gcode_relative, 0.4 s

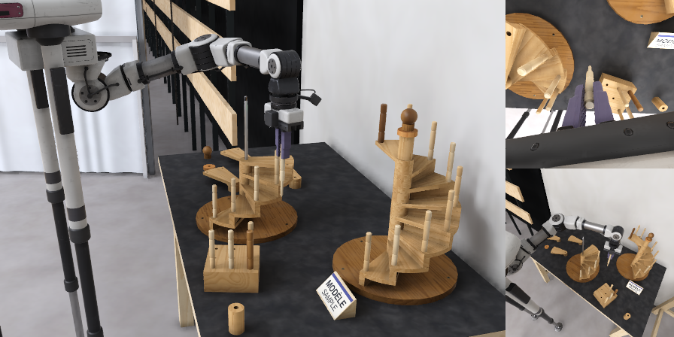R 565 -524 285, 0 0 -100, -3 -100 0, 12. Base. Camera -178 -1591 746, 49 80 -36, 85 -52 0

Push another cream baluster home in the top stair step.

G91 G1 X66.9 Y77.3 Z40.9 A0.0 B0.0 C0.0 S0.0
